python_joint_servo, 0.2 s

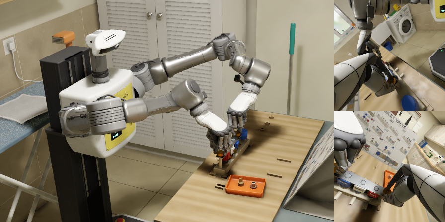R joints 108 60 -89 129 69 -81 105, 598 -98 106, 4 1 -100, 99 -15 3, 9, tips 16 33 134, 17 67 135, 7 48 68, -11 47 60. L joints 98 56 -73 98 133 -65 -44, 597 58 106, 0 -4 -100, 22 97 -4, 9, tips 16 -33 134, 17 -67 135, 7 -49 68, -11 -47 60. Torso joints 534. Base. Camera 1184 -1477 954, -45 79 -42, 88 47 -6
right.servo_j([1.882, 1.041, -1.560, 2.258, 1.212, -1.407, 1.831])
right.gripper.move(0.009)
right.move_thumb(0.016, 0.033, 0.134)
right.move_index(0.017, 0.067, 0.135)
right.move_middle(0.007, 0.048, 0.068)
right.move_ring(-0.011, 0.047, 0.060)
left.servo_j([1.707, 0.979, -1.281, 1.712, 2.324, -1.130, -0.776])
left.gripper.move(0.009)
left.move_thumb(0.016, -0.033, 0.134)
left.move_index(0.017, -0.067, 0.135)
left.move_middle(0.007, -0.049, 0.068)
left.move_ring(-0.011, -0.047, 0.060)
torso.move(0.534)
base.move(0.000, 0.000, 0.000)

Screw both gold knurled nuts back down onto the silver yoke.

right.servo_j([1.946, 0.920, -1.591, 2.185, 1.348, -1.626, 2.158])
right.gripper.move(0.000)
right.move_thumb(0.016, 0.046, 0.130)
right.move_index(0.019, 0.055, 0.132)
right.move_ring(-0.011, 0.046, 0.060)
left.servo_j([1.670, 0.851, -1.195, 1.510, 2.412, -1.440, -1.120])
left.gripper.move(0.000)
left.move_thumb(0.016, -0.045, 0.131)
left.move_index(0.019, -0.054, 0.131)
left.move_middle(0.007, -0.048, 0.068)
left.move_ring(-0.011, -0.046, 0.060)
